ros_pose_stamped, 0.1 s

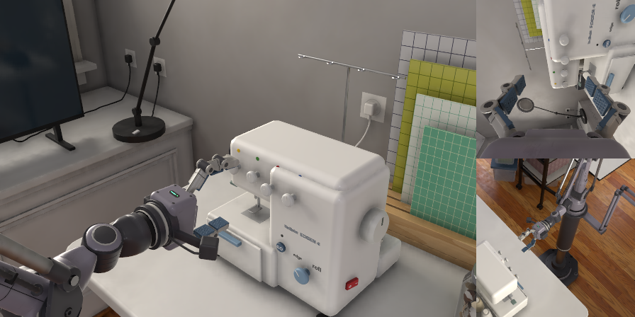R 502 86 1087, 99 3 -11, -12 12 -99, 106. Camera 48 -393 1487, 63 63 -46, 70 -71 -3
pose: {position: {x: 0.5024, y: 0.0855, z: 1.0867}, orientation: {x: -0.502, y: 0.552, z: -0.432, w: 0.506}}
gripper: {position: 0.1060}

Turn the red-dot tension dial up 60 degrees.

finished: true
